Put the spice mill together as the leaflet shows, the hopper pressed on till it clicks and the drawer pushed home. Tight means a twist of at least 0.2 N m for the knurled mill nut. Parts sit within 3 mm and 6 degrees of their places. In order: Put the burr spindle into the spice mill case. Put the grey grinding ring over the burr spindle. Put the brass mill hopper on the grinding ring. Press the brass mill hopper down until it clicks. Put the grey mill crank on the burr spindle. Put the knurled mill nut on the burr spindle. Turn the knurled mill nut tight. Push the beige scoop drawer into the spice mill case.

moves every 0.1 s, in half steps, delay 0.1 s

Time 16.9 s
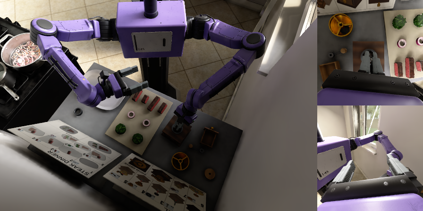C567 R482673360589507544545475414094e381656400 L520741326468589469431500572009e600672396

L500502500
hold
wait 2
L506470507
L513440511500500500504
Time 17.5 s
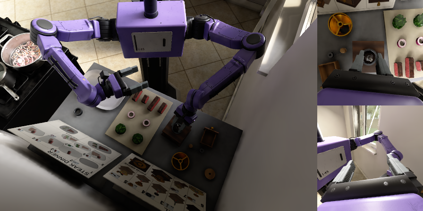C567 R482673360589507544545475414094e381656400 L520742326467590470431499572036e600672395

L533412521500498500500
L554406526
L586430532501492498500
L611464534501488496500
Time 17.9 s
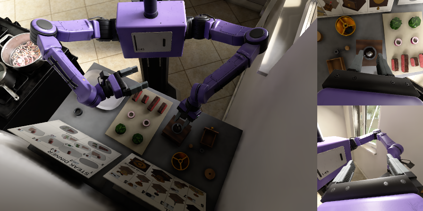C567 R482673360589507544545475414094e381656400 L525730328468589469430499572040e604669401

L624498535503484497500
L625516531503484497500
L606520526503486497500
L582518521
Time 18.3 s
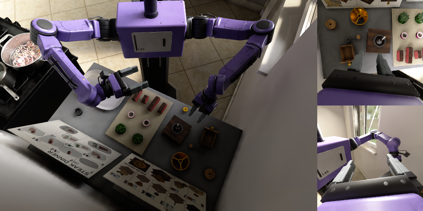C567 R482673360589507544545475414094e381656400 L544726333471590467425500566040e614673415

L548512513501494498500
hold
L508502501501498498500
hold
